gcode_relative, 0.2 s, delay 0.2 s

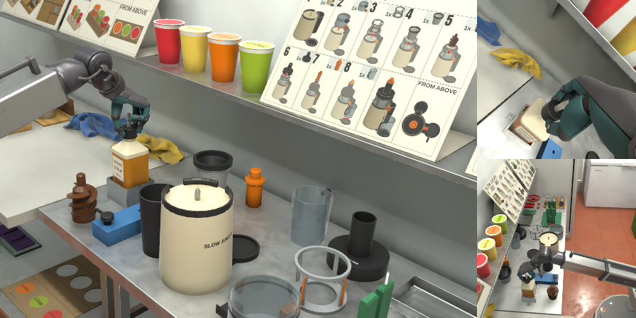R 811 -105 193, 1 1 -100, 100 -10 1, 33, tips 14 23 122, 24 71 123, 6 70 122, -9 31 76, -18 31 67. Base. Camera -112 -1040 711, 77 49 -41, 56 -83 6

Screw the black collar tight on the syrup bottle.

G91 G1 X0.2 Y0.3 Z-0.3 A0.5 B0.4 C-23.8 S17.5
M100 (thumb) -0.1 1.5 -0.5
M100 (ring) 0.1 -0.6 -1.8
M100 (little) -0.6 -1.2 -2.7
